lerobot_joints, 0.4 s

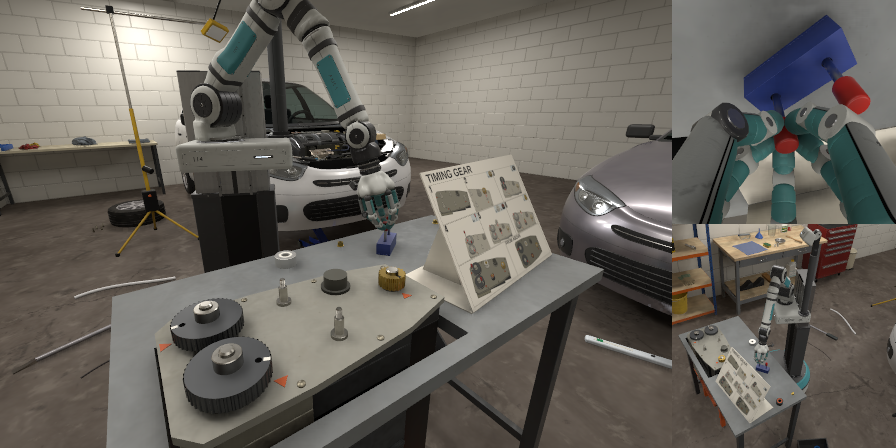R joints -61 36 117 1 10 -1, 319 463 88, 14 25 -96, 47 83 29, 13, tips 0 -14 147, 14 -4 147, 9 12 147, -9 11 147, -13 -4 146. Torso joints 745. Base. Camera 1139 197 385, -93 14 -33, 16 99 -2
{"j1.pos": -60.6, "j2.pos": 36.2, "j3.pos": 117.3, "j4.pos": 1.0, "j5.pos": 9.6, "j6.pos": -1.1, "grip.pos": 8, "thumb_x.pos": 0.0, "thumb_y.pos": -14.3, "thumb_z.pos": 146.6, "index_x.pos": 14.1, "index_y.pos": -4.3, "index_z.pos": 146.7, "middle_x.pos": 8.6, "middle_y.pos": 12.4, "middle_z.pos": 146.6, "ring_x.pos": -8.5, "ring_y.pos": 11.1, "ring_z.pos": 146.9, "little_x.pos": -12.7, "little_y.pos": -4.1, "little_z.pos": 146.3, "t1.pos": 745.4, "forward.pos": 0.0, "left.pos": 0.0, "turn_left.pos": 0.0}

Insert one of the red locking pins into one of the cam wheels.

{"j1.pos": -60.2, "j2.pos": 30.1, "j3.pos": 118.6, "j4.pos": 1.1, "j5.pos": 14.2, "j6.pos": -1.4, "grip.pos": 0, "thumb_x.pos": 0.0, "thumb_y.pos": 0.7, "thumb_z.pos": 137.6, "index_x.pos": -6.9, "index_y.pos": 2.6, "index_z.pos": 132.8, "middle_x.pos": -4.4, "middle_y.pos": -5.6, "middle_z.pos": 132.6, "ring_x.pos": 5.4, "ring_y.pos": -5.9, "ring_z.pos": 132.9, "little_x.pos": 6.3, "little_y.pos": 1.8, "little_z.pos": 133.4, "t1.pos": 745.5, "forward.pos": 0.0, "left.pos": 0.1, "turn_left.pos": 0.0}
